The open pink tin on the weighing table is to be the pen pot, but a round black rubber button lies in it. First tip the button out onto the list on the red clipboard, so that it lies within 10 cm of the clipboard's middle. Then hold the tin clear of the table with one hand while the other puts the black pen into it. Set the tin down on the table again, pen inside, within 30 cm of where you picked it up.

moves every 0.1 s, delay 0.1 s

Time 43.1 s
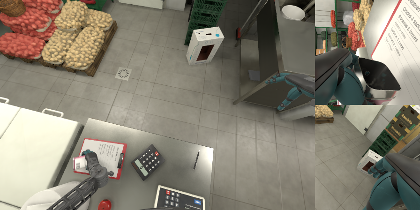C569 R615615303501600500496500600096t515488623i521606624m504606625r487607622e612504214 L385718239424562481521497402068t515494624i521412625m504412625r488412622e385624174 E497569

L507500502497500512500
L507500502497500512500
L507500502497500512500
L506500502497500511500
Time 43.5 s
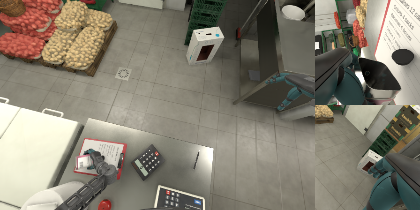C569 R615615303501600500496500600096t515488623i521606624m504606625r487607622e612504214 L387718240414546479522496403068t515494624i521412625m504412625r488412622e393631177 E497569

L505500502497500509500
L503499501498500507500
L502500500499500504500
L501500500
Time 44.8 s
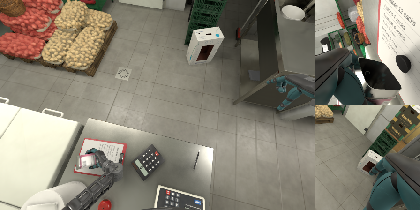C569 R615615303501600500496500600072t515488623i515605624m506545585r489541583e612504214 L389717241409534477523496403068t516494624i521412625m504412625r488412622e397634179 E497569

Rm500497492r501498487
Rm500500495r501500495
Rm500500496
hold
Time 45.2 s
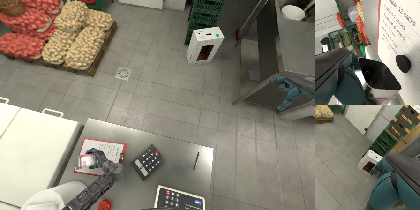C569 R615615303501600500496500600072t515488623i515605624m506544575r490540567e612504214 L389717241409534477523496403068t516494624i521412625m504412625r488412622e397634179 E497569

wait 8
Lt500462493m501511499r500505499
hold
hold
hold
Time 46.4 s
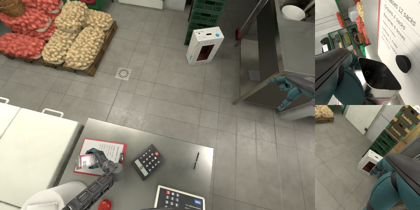C569 R615615303501600500496500600071t515488623i515605624m506543574r491540566e612504214 L389717241409534477523496403068t516494624i521412625m505412625r488412621e397634179 E497569

hold
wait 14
Rt500510501i500484501 L494493498501500496500
Rt500512501i500483498 L487486497502500491500
Rt500513501i500486495 L480479495503500488500
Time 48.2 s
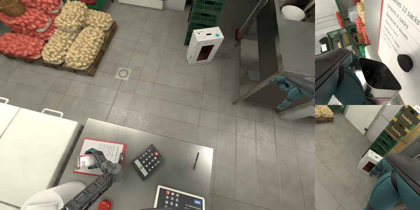C569 R615615303501600500496500600056t515496624i515591624m506543574r491540566e612504214 L387715240411541478522496403068t516494624i521412625m505412625r488412621e392630177 E497569

Rt500510497i501487483 L479476494504500485500
Rt500511490i501488486 L479475494504500483500e458457492
Rt500513483i501490490 L483475496504499483500e460455498
Rt500509486i501490498 L498480500502499483500
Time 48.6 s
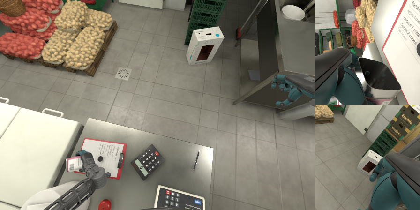C569 R615615303501600500496500600032t516512615i516576608m506543574r491540566e613505214 L379705238424562481521496402068t516494624i521412625m505412625r488412621e375613173 E497569

Rt501511491i501494499 L514486503500499482500
Rt502510497i501495500 L530492507498499482500
Rt500504499i500497499 L538495509497499484500
Rt500504499i501491497m500500498r500501498 L528498507498499490500
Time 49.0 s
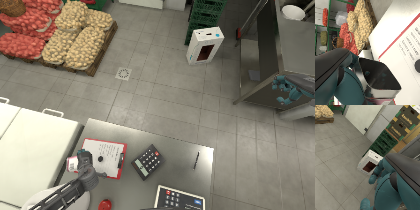C569 R615615303501600500496500600018t517523607i517569608m506543574r491540566e613505214 L389702240441578479520489403068t516494624i521412625m505412625r488412621e370607174 E497569

Rt500501500i500499500m500501500r499500500e496498503
Rt501503500m500500501
Rt500504499i500498500m501500500r500500499e496497504
Rt501501500i500501500m500500501r501500500
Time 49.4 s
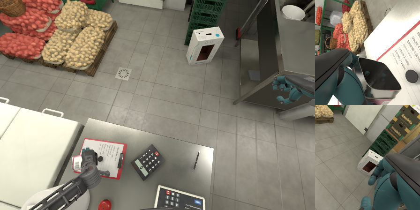C569 R615615303501600500496500600013t517526606i517566607m506543574r490540566e611503215 L394702241446581478520487403068t516494624i521412625m505412625r488412621e371608174 E497569

Re496497504 L500500500
R499500500t500499501r500500501
Re495497504
Re495497504
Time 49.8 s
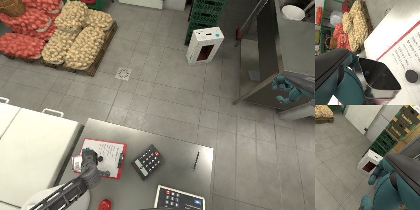C569 R615615303501600500496500600014t517526607i517567607m506544575r490540566e609502217 L394702241446581478520487403068t516494624i521412625m505412625r488412621e371608174 E497569

Re495497504
Re496498503
R499503499500499500500e500500502 L506499502500500498500
R494513494500496500500e511509498 L525499506498500491500
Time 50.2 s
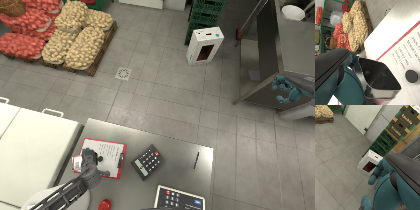C569 R615615303501600500495500600014t517526607i517567607m506544575r490540566e608501218 L395702241446582478520487403068t516494624i521412625m505412625r488412621e371608174 E497569

R490524488501493500500e523518493 L543499510496499484500
R486534483501490501500e531527491 L550500512496499482500
R482540481500488500500 L551499512496499482500
R481544479500487500500 L550500512496499482500
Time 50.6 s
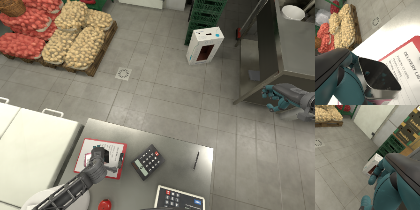C569 R609629296501600500482500598014t517526607i517567607m506544575r490540566e620512215 L415702245468591472516476404068t515494624i521412625m505411625r488412621e376616175 E497569

R481544478500486500500 L550500512496499482500e514519509
R480545477500486500500e526540497 L550500511496500482500
R480544478500487500500e522541498 L549500512496500482500
R480546477500486500500e521544498 L550500512495499481500
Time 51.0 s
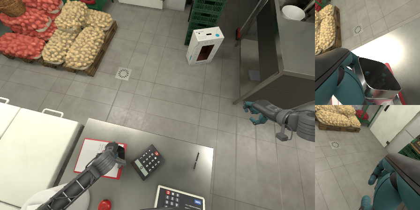C569 R600648286501600500462500593014t517526607i517567607m506544575r490540566e632530213 L438703250494594466509467406068t515494624i521412625m505411625r488412621e383624179 E497569

R480546477500486500500e518544499 L550500512495499481500
R481545478500487500500e514543501 L550500512496499482500
R481545478500487500500e511541502 L550501511496499482500
R481545478500487500500 L549501511496499482500
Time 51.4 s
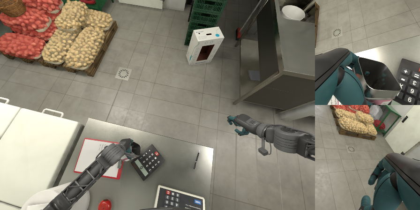C569 R592668277500600500444500583014t517526607i517567607m506544575r490540566e639549213 L461703254519589459500458409068t515494624i521412625m505411625r488411621e392633184 E497569

R481545478500487500500 L549501512496499482500
R481544478500487500500 L550501511496499482500
R482541479500487500500 L547501510496499483500m499512498r501506500
R486532484500490500500 L535501508497499487500
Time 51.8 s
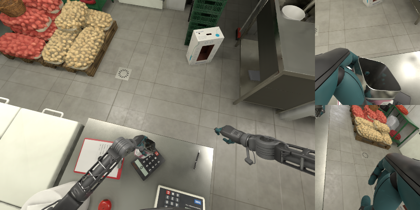C569 R584687267500600500429500570014t517526607i517567607m506544575r490540566e640568214 L483704259542578454489454412068t514494624i521412625m504411625r488411621e403640189 E497569

R490523489500494500500 L525501506498499490500
R492519491500495500500 L521501505499499492500
R492519491500494500500 L521501505499499492500
R489525488500492500500 L529501506497499490500
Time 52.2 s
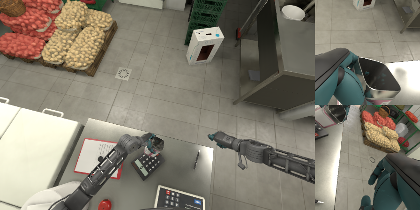C569 R580697262500600501423499563014t517526607i517567607m506544575r490540566e639577213 L494704261553570452483454413068t514494624i521412625m503411625r488411621e409642192 E497569

R485535484499489499500 L539501509496500486500
R482541481499488499500 L546501511497500484500
R481542480500487500500e489534514 L547502510497499483500
R483539478500488500500e488530514 L543502508496499485500e524505520
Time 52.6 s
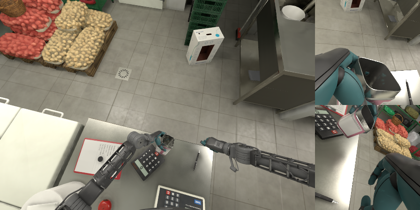C569 R573711256500600500414500551014t517526607i517567607m506544575r490540566e637587217 L510704264566556449474454415068t514494624i521412625m503411625r488411621e417645197 E497569

R486532485501490500500 L536502507497499487500t503462493e515502523
R490524489500493500500 L523501507498499491500e509500517
R495511494500497500500 L509501502
hold
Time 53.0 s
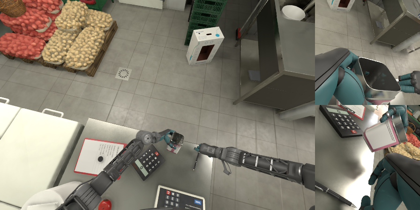C569 R568723249500600500408500540014t517526607i517567607m506544575r490540566e632598222 L524705267574542448467455417068t514494624i521412625m503411625r488411621e425646205 E497569

hold
hold
hold
R501512499
R502524498
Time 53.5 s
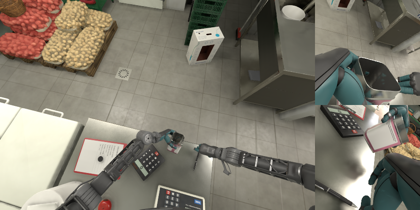C569 R568724249500600500408500540014t517526607i517567607m506544575r490540566e631599222 L524705267574542448467455417068t514494624i521412625m503411625r488411621e425646205 E497569

R501532497 Lt504462493r500506500
R502534499500501500500
R502529499
R501521499
